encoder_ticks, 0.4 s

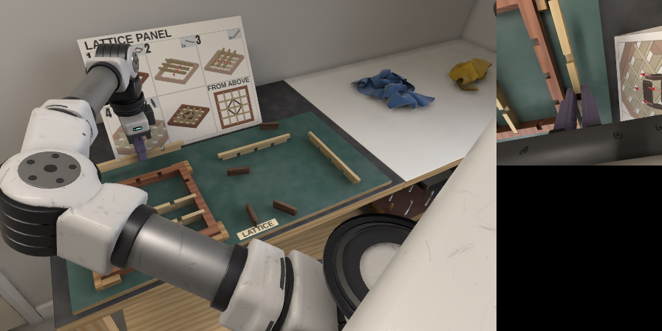R joints -36 107 96 83 72 86 -117, 817 -57 69, 0 0 -100, 95 -31 0, 8. Torso joints 582. Camera 233 204 567, 51 -55 -67, -72 -69 2
1635,3270,3144,2993,2866,3025,719,8,582

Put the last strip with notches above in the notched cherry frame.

1500,3283,3111,3166,2868,3002,685,0,582
